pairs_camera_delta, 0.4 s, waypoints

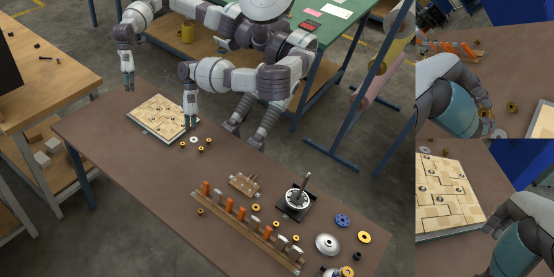R -400 -294 1771, -6 67 74, 9 74 -67, 79, tips 21 8 153, 30 108 155, 6 107 155. L -90 -66 1580, -6 68 73, -22 -73 65, 14, tips 22 -39 153, 30 -74 155, 6 -74 155. Base. Camera 1243, 6 -68 -73

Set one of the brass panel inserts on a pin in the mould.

R: position x=+0 y=+0 z=+1 rotation rx=-0.1 ry=+0.0 rz=+0.0 grip=+1 thumb thumb_x=+0 thumb_y=+0 thumb_z=+0 index index_x=+0 index_y=+0 index_z=+0 middle middle_x=+0 middle_y=+0 middle_z=+0 | L: position x=-32 y=-32 z=+72 rotation rx=-0.2 ry=+1.5 rz=+2.0 grip=-14 thumb thumb_x=+1 thumb_y=-10 thumb_z=-3 index index_x=-1 index_y=+6 index_z=-2 middle middle_x=+0 middle_y=+3 middle_z=-1 | base forward=+0 left=+0 turn_left=+0.0
